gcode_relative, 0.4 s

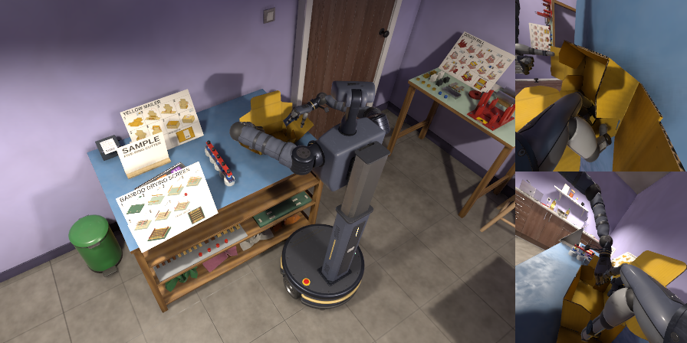R 533 -90 955, -2 52 -85, 15 85 51, 72, tips 15 -13 123, 16 105 123, 6 44 74, -10 40 66, -21 39 60. L 632 127 861, 60 0 -80, 28 94 21, 0, tips 22 -36 106, 19 -51 107, 7 -46 62, -10 -43 56, -22 -42 51. Base. Camera -803 984 2397, 58 -35 -74, -52 -85 0

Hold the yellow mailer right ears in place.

T1 G91 G1 X0.7 Y-0.1 Z-0.6 A0.0 B0.0 C0.0 S64.9
T1 M100 (thumb) 23.0 15.0 3.0
T1 M100 (index) 1.0 6.9 -2.0
T1 M100 (middle) 0.0 0.4 9.0
T1 M100 (ring) 0.0 -0.1 2.3
